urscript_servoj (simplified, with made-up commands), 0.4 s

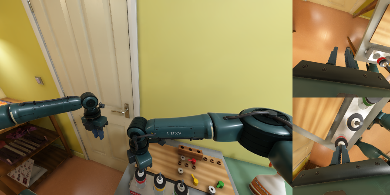R joints 96 -8 -102 89 -84 77 -38, 342 126 156, 1 -1 -100, -72 -70 0, 6. L joints 108 77 -111 111 92 -85 33, 401 380 191, 1 0 -100, 0 -100 0, 24. Torso joints 329. Base. Camera 117 28 587, 86 28 -42, 31 -95 0
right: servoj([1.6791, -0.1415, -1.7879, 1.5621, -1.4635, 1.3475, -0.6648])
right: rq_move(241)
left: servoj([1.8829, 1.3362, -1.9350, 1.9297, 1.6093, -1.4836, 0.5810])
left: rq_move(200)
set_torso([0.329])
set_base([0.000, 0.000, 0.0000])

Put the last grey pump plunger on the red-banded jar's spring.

right: servoj([1.6776, -0.1393, -1.7895, 1.5614, -1.4651, 1.3463, -0.6674])
right: rq_move(206)
